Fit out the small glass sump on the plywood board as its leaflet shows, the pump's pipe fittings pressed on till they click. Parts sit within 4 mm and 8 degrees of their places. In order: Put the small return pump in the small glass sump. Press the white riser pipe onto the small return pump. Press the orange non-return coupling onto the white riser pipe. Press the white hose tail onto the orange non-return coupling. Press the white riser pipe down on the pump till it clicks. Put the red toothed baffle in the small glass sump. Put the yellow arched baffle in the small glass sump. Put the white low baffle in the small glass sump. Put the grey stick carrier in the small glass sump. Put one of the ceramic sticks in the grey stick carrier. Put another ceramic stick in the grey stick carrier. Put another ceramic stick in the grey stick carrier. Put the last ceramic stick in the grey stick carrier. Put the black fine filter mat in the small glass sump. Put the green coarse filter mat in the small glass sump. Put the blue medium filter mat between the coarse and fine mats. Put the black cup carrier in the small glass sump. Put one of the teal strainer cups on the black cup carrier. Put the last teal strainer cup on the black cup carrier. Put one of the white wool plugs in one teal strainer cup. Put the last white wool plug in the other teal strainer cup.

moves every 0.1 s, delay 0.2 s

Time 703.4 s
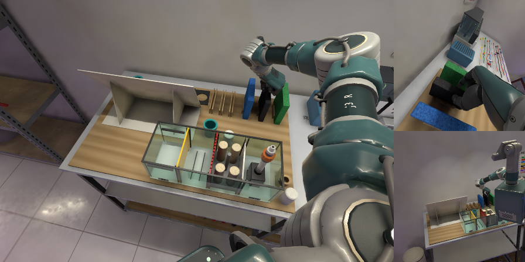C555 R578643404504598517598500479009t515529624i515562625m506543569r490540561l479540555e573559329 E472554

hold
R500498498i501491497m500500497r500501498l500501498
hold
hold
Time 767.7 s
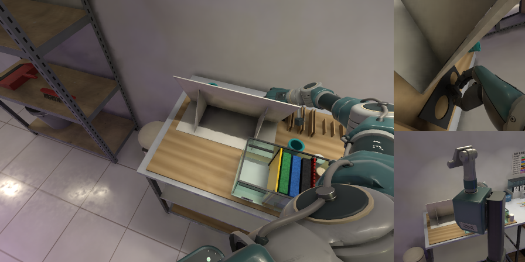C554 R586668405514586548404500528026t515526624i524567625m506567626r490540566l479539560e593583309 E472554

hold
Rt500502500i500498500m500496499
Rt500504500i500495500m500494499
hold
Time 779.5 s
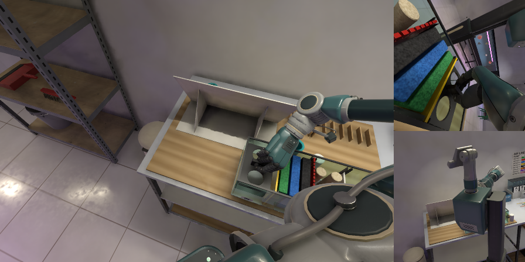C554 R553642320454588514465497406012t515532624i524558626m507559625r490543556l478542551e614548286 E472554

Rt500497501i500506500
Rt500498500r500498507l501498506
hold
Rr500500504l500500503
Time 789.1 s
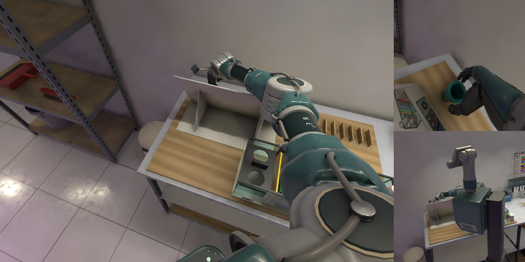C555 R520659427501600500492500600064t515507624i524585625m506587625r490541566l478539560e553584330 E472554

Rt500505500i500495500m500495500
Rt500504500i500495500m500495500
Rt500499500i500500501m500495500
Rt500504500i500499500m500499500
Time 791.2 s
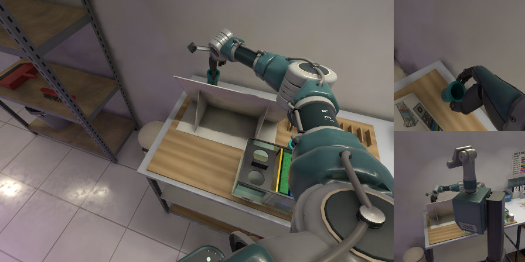C555 R520635427501600501506499600052t515513625i524579625m506580625r490542556l478542551e561572331 E472554

R500490498500502500500
R500496498
hold
hold
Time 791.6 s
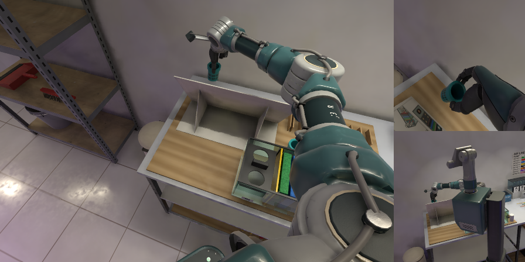C555 R521629427500600500511500599052t515513625i524579625m506580625r490543556l478542551e562571331 E472554

hold
B500499496
B500499488
B500498477
B501498468
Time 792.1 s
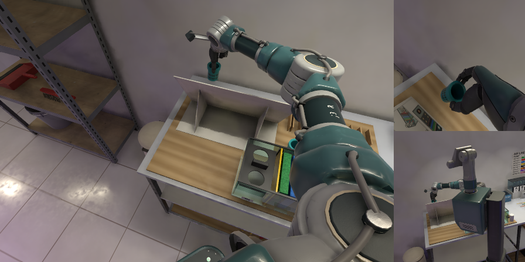C555 R521629427501600500511500599052t515513625i524579625m506580625r490544556l478542551e563571331 E472554

B501497460
B501496452
B501496444
B501495437
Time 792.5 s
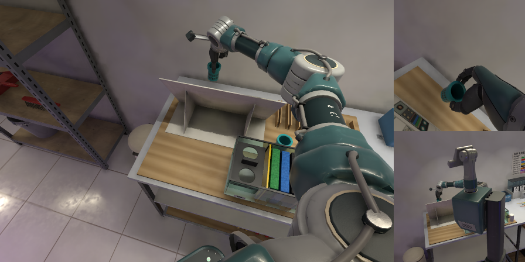C555 R521629427501600500511500599052t515513625i524579625m506580625r490544556l478542551e564571330 E472554

B501495431
B501494427
B501494423
Rt502512499 B501494419
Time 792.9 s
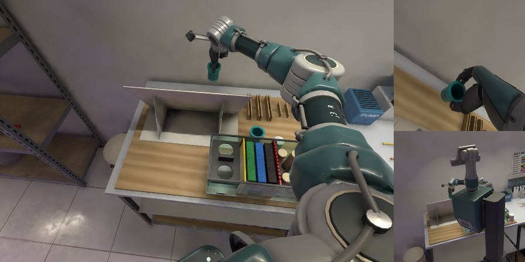C555 R521629427501600500511500599052t515513625i524579625m506580625r490544556l478542551e565571330 E472554

B501494416
B501494416
B501493416
B501493417
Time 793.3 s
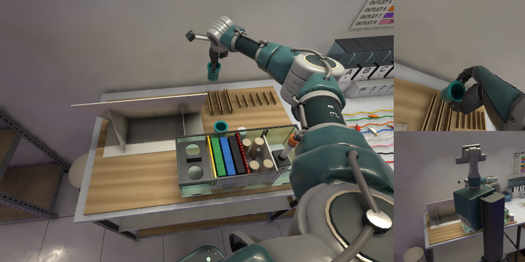C555 R521629427501600500511500599053t516513625i524579625m506580625r490544556l478542551e566571330 E472554

B501494418
B501494422
B501494426
B501495431
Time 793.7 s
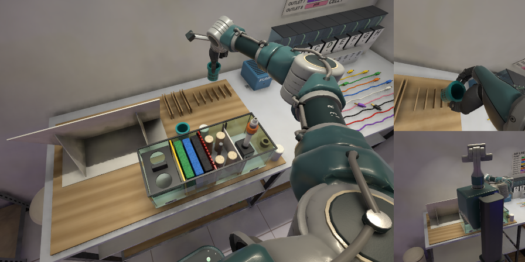C555 R520629427500600500511500599053t516513625i524579625m506580625r490544556l478542551e565571330 E472554

B501496437
B501496443
B501496451
B501497459
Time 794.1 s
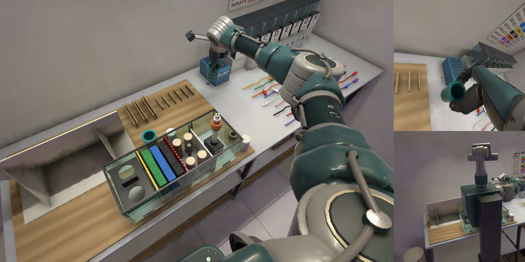C555 R520629427500600500511500599053t516513625i524579625m506580625r490544556l478542551e564571330 E472554

B501497468
B501498476
Rt500512499 B500499485
hold
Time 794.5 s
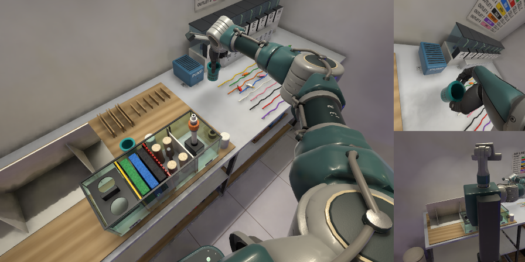C555 R520629427500600500511500599053t516513625i524579625m506580625r490544556l478542551e562571331 E472554

hold
hold
hold
hold
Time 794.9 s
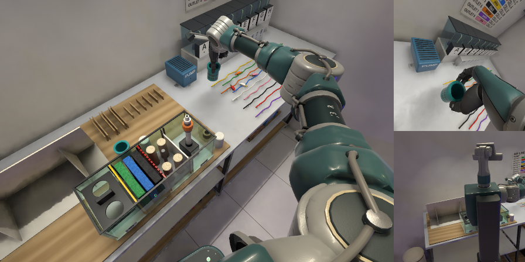C555 R520629427500600500511500599052t515513625i524579625m506580625r490544556l478542551e562571332 E472554

R500498498
R499492497
R497485495
R493477489
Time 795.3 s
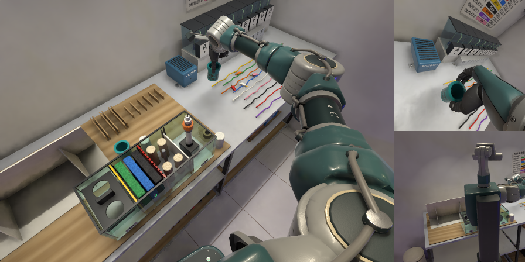C555 R520628427501600500511500599052t515513625i524579625m506580625r490544556l478542551e562570331 E472554

R488474482500501500500
R480476470
R472483460500501500500
R467490455500502500500
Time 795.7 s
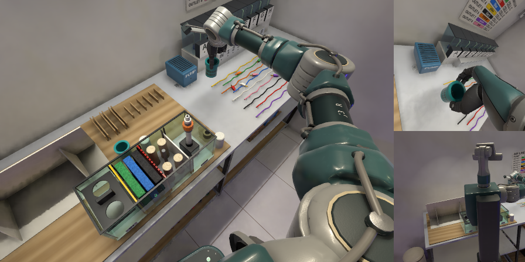C555 R515619420500600501512499599052t515513625i524579625m506580625r490544556l478542551e566567330 E472554

R466496454499502500500e499499501
R466500454e497501501
R466500454499501500500e494502502
R466500453499502500500e490505503
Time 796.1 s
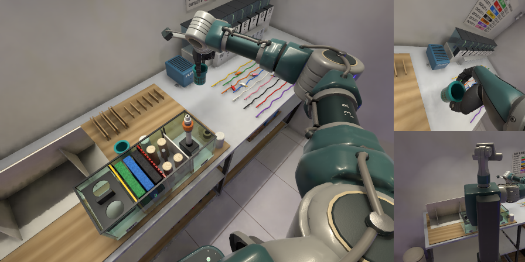C555 R502616402500600501514499599052t515513625i524579625m506580625r490544556l478542551e568567330 E472554

R466500453499502500500e487505504
R466501453499502500500e483505505
R466500453e478505506
R466500454500502499500e476506506
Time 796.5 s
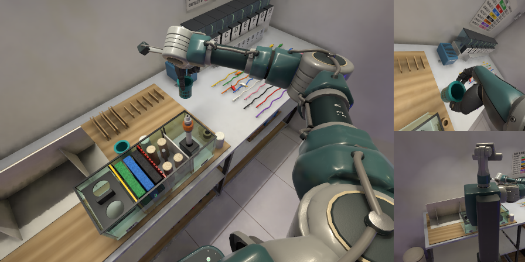C554 R488616383500600501517499599052t515513625i524579625m506580625r490544556l478542551e563569332 E472554

R466500454e472507506
R466500454499502500500e470507505
R467500454499502500500e467508504
R467499454499502500500e464508503
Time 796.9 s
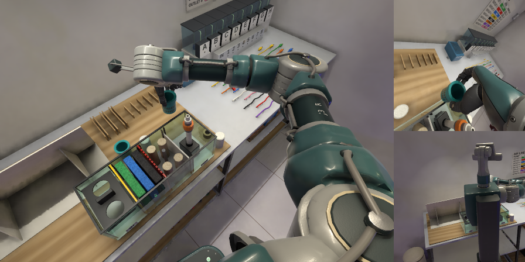C554 R474617364500600501519499598052t515513625i524579625m506580625r490544556l478542551e552572334 E472554

R466499454500502500500e461502503
R466499453500502500500e459488504
R467500454e456478503
R467500454499502500500e452474500
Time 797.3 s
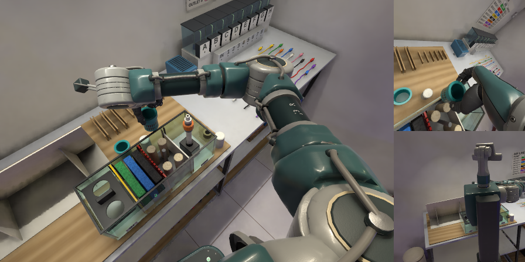C554 R460616345500600501522499597052t515513625i524579625m506580625r490544556l478542551e535572335 E472554

R467499455e452472497
R467499455500502499500e448471492
R468500454e447471487
R467501454500501500500e448474483
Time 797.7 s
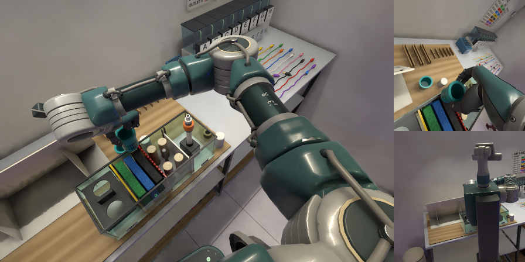C554 R446617326500600501525499597052t515513625i524579625m506580625r490544556l478542551e514560334 E472554

R468503456499502500500e451486479
R472509462e461504480
R478517469e470522482
R486521480500500501500e484531488
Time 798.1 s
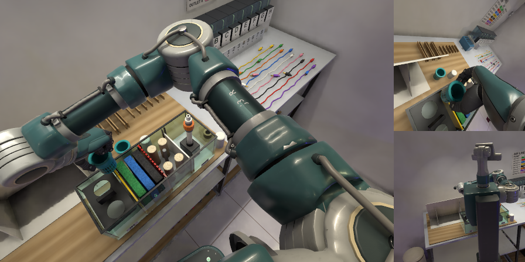C554 R433619309500600500527500596052t515513625i524579625m506580625r490544556l478542551e495555326 E472554

R493521489e493532492
R498516495e500526496
R499511497500500500500e500517497
R500505499e501508499
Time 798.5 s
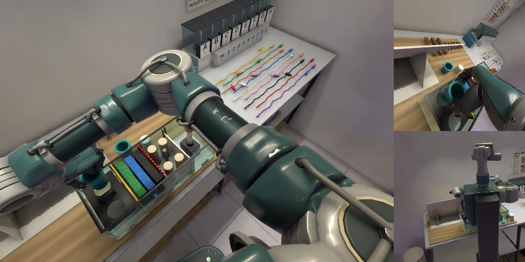C554 R429627303500600500527500596052t515513625i524579625m506580625r490544556l478542551e490567322 E472554

R500502499
hold
R500500499
hold
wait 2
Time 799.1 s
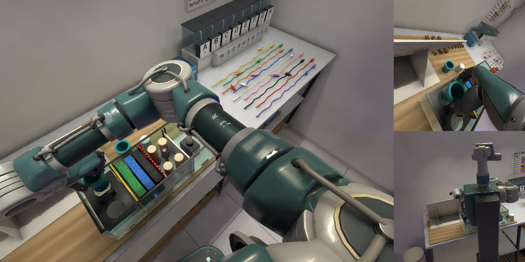C554 R429629303500600500527500596052t515513625i524579625m506580625r490544556l478542551e490569322 E472554

hold
hold
R501500500
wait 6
R500500498500501500500
R499501497500502500500
R499502496500504500500
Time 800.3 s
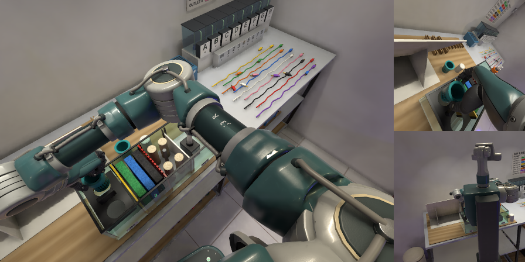C554 R429629303500600500527500596052t515513625i524579625m506580625r490544556l478542551e490569322 E472554

R498502495499504499500
R498505495499503499500
R499507496500503500500t500512498m500494498
R500507498
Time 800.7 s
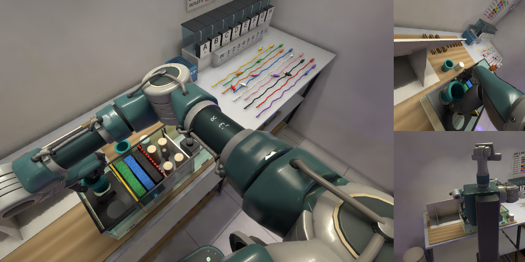C554 R428630302501600499532501595052t515513625i524579625m506580625r490544556l478542551e489571320 E472554

R500506499
R500505499
R500504499
R500505499
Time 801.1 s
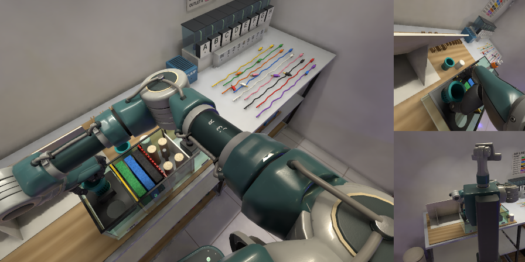C554 R428633302501600499534500594052t515512624i524579625m506580625r490544556l478542551e488573319 E472554

R501508499
R500516499e503516497
R500522499e504523495
R500521499e504521495
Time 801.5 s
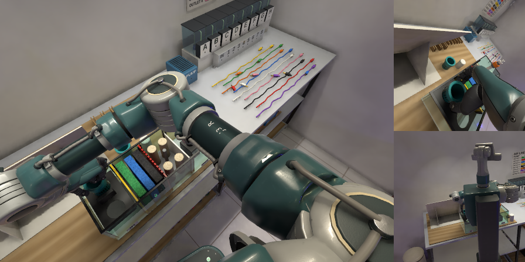C554 R428636302501600499534500594052t515512624i524579625m506580625r490544556l478542551e489576319 E472554

R500515499500500500500e503515496
R500509499e503512497
R500505499e503509498
Re503506499
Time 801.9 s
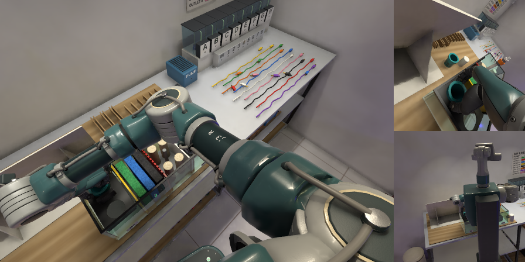C554 R428644302501600499534501594052t515512624i524579625m506580625r490544556l478542551e490583317 E472554

hold
hold
hold
hold
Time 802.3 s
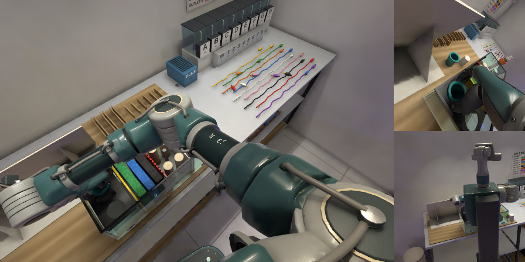C554 R428645302501600499534501594052t515512624i524579625m506580625r490544556l478542551e490585316 E472554

hold
Rt501506500i499497500m500497500
Rt500499500i500499500m500499500
Ri500501500m500501500
Rt500499500i500502500m500502500
Rt500499500i500503500m500503500
Rt500498500
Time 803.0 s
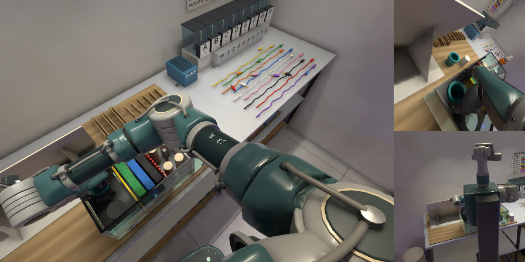C554 R428645302501600499534501594056t515510624i524580625m506581625r490544556l478542551e490585316 E472554

Rt500499500i500502500m500501500
hold
Ri501502500
hold
hold
Rt500498500i501504500m500502500
hold
Rm500501500
Ri500504499
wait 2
R500490500
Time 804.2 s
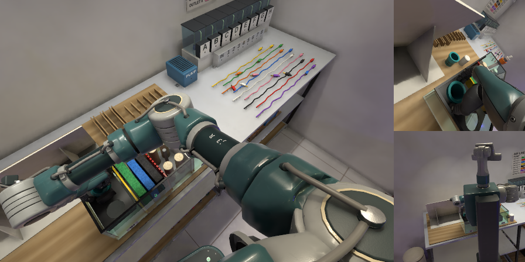C554 R428645302501600499534501594063t514507624i524585625m506585625r490544556l478542551e490585316 E472554

R501479500500499500500i501502500
R503472502500494500500
R507472503500489500500t500498500i500502501m500503500r500499502l500499501e507472516
R513476507500484500500t500496500i500503500m500505500r500498506l501498505e514464521
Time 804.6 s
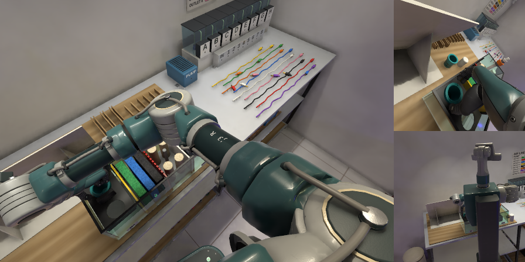C554 R429638302501600499531501595064t514507624i524587625m506585625r490544556l478542551e491582318 E472554

R518481511501482499500i499503500m500505500r500498504l501499504e522469522
R519486514500481499500r500498506l500500504e529478521
R518490514500481500500r500499505l500499504e533483520
R517493515500481500500l501499504e533485517
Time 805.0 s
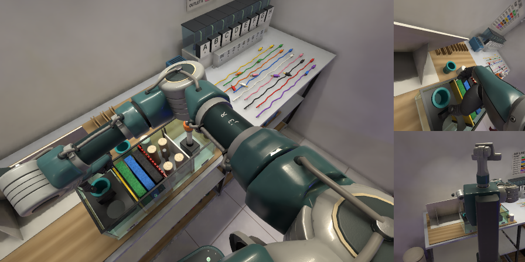C554 R435630307501600500507500600072t514504624i524590625m506590625r490541561l478540555e500569327 E472554

R515495515500481500500t501500500r500500502e534486515
R513496516500481500500r500500501e534485513
R511497517500481500500l500500501e535488511
R509498518500481500500e535490509
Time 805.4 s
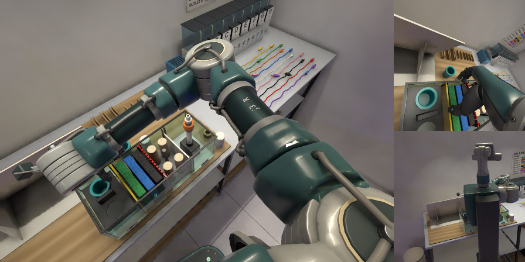C554 R441627314501600500479500598072t515503624i523591625m506590625r490540565l479539559e514563334 E472554

R507499518500481500500e534491507
R504499518500481500500e531492505
R501500519500482500500e527494503
R498501519500482500500e524495502
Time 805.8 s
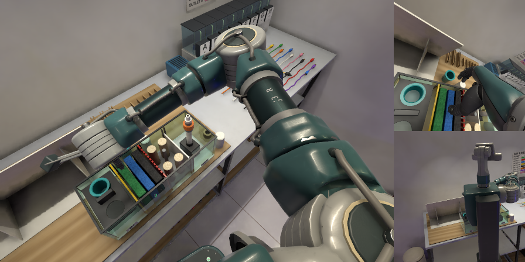C554 R444626322501600501452500588072t515503624i523591625m506590625r490540566l479539560e527559337 E472554

R496501519500481501500e521494501
R494503518500481501500
R493504517500481501500
R491505516500481501500
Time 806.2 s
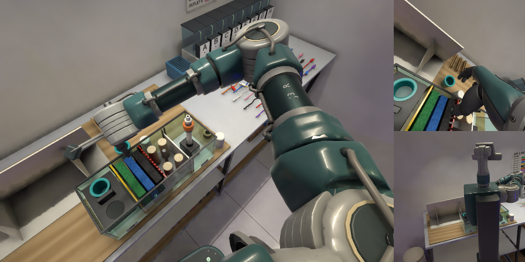C554 R443628330501600501430500571072t515503624i523591625m506590625r490540566l479539560e536556337 E472554

R489507516500481500500
R488508515500481500500
R488510513500481500500
R488513512500481501500e491498500
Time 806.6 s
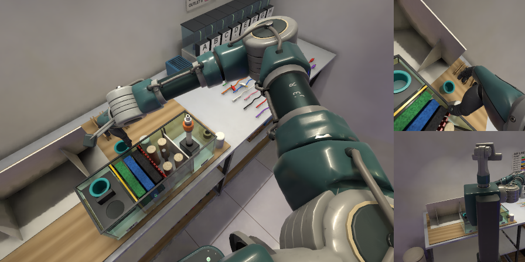C554 R438631337501600501413501549072t515503624i523591625m506590625r490540566l479539560e537556337 E472554

R488515511500481501500
R488518510500481500500
R489520509500482500500
R491522507500483501500
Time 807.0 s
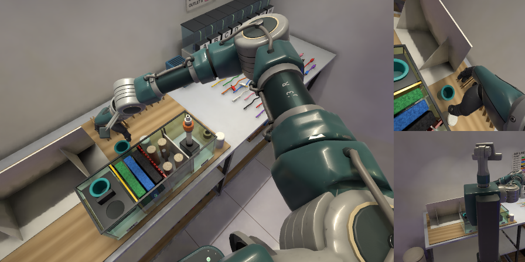C554 R433637343501600501403501523072t515503624i523591625m506590625r490540566l479539560e532556337 E472554

R494521504500485501500
R497521501500488501500
R498519500501491500500
R499515499501495500500
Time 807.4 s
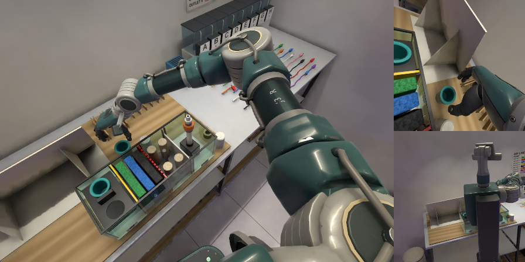C554 R431645345500600500400500504072t515503624i523591625m506590625r490540566l479539560e529561337 E472554

R499510498
R500505498
R500502498
hold
